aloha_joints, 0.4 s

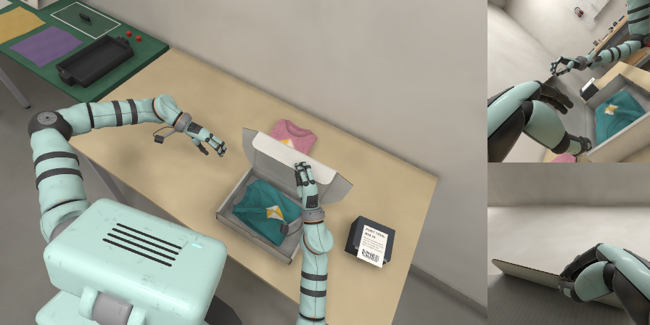R joints 31 16 -15 104 -50 15 81, 559 -34 1071, 65 76 -8, 12 0 99, 3, tips 13 37 102, 17 51 105, 4 54 105. L joints 81 85 -82 97 -24 56 74, 501 221 1004, 9 -49 -87, -16 85 -50, 49, tips 12 -8 105, 18 -70 105, 3 -71 105. Torso joints 219. Base. Camera 104 -119 1745, 48 27 -84, 56 -82 5
[1.405, 1.488, -1.424, 1.691, -0.425, 0.985, 1.286, 0.61, 0.012, -0.008, 0.105, 0.018, -0.070, 0.105, 0.003, -0.071, 0.105, 0.549, 0.287, -0.267, 1.820, -0.872, 0.262, 1.414, 0.04, 0.013, 0.037, 0.102, 0.017, 0.051, 0.105, 0.004, 0.054, 0.105, 0.219, 0.000, 0.000, 0.000]

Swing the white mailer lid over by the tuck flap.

[1.405, 1.487, -1.424, 1.688, -0.425, 0.987, 1.286, 0.62, 0.012, -0.009, 0.104, 0.018, -0.071, 0.105, 0.003, -0.070, 0.105, 0.546, 0.335, -0.314, 1.827, -0.843, 0.188, 1.490, 0.28, 0.013, 0.021, 0.105, 0.017, 0.063, 0.105, 0.004, 0.061, 0.105, 0.219, 0.000, 0.000, 0.000]
